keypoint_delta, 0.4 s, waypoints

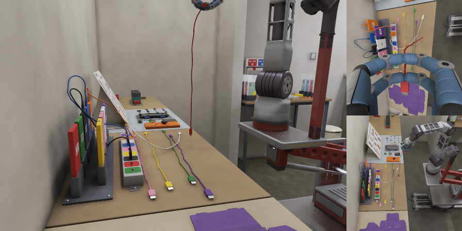R 94 -182 891, -36 93 4, 92 34 21, 0, tips 19 -6 132, 18 5 133, -18 8 131, -18 -7 131. Base. Camera 310, 0 21 98, 100 0 0

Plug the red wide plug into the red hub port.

R508552464498499500507502502t500505497i500491495m500494497r500506497 B499500500
